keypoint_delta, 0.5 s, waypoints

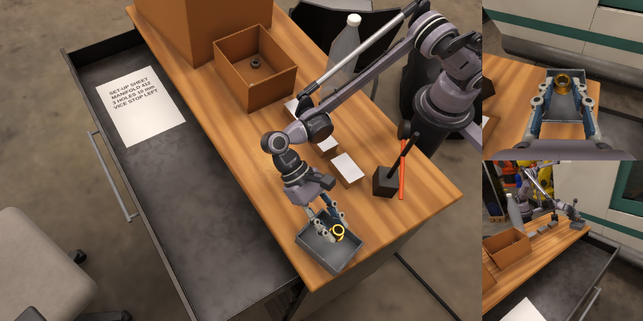R 203 821 326, 57 60 -56, -70 0 -71, 33. Camera 1780, 0 85 52, 100 0 0

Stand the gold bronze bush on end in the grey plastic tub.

R499517496499497496505497503
